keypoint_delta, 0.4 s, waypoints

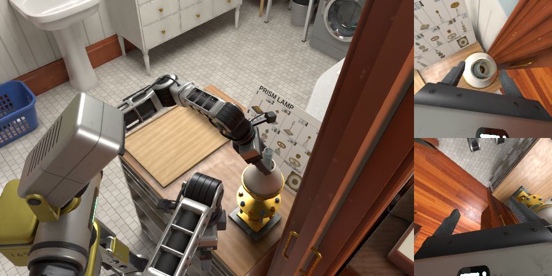R -8 752 344, 0 100 0, -5 0 100, 110. L 165 794 613, 53 85 1, 1 0 -100, 77. Base. Camera 1151, 0 75 66, 100 0 0

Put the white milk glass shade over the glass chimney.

R500500500 L427437506500500500500500500 B500500500
